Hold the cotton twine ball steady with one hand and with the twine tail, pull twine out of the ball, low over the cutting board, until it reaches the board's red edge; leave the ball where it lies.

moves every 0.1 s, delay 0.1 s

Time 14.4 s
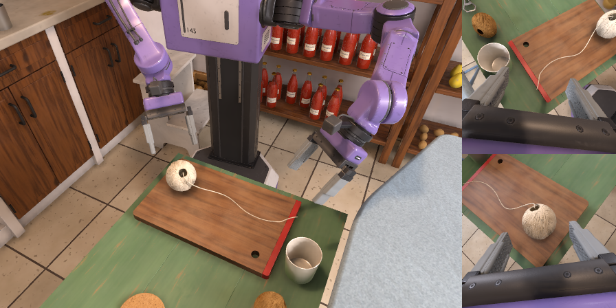C543 R467638409522575438406500466094e414544497 L542632371442578477463500593094e604585462

R497486509e495491512
hold
hold
hold
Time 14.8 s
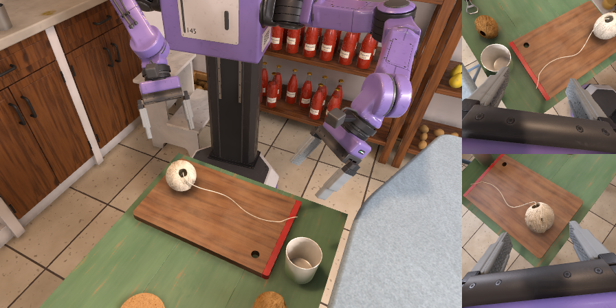C543 R466633412522576438406500466094e413542500 L543630371442578477463500593094e604585462

hold
hold
hold
hold
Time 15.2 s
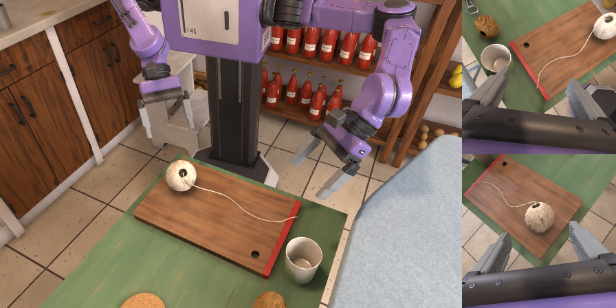C543 R466633412522576439406500466094e412542500 L543630371442578477463500593094e604585462

hold
hold
hold
hold
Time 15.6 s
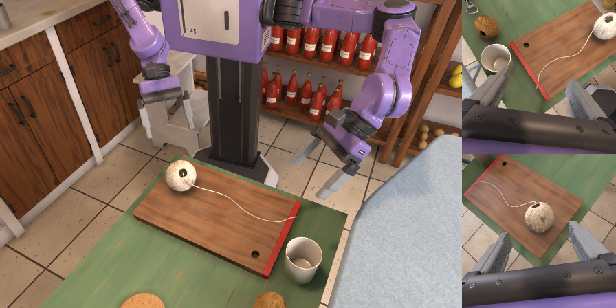C543 R466633412522576439406500466094e412542500 L543630371442578477463500593094e604585462

done
